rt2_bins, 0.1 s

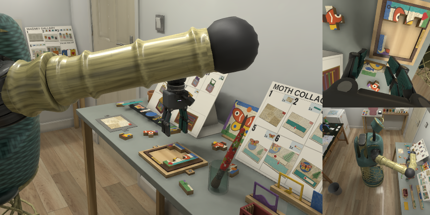R 647 -136 879, 0 1 -100, -98 18 0, 58. Camera -67 -1032 1355, 56 76 -33, 81 -59 1

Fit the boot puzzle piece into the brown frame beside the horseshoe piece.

0 122 122 128 127 128 156 135
